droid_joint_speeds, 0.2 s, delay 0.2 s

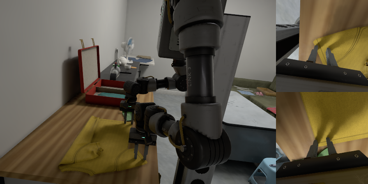R joints -22 6 -12 110 -32 -88 -46, 238 -187 17, 0 0 -100, 100 3 0, 29. L joints -12 23 -60 112 0 -86 154, 148 110 17, 0 0 -100, 100 3 0, 28. Torso joints 945. Base. Camera 154 781 520, 5 -95 -31, -99 -8 10

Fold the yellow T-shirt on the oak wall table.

[0.01, 0.01, -0.01, -0.03, 0.00, 0.02, 0.01, 0.74, 0.00, -0.01, 0.01, -0.02, 0.00, 0.01, -0.01, 0.75, -0.001, 0.000, 0.000, 0.00]
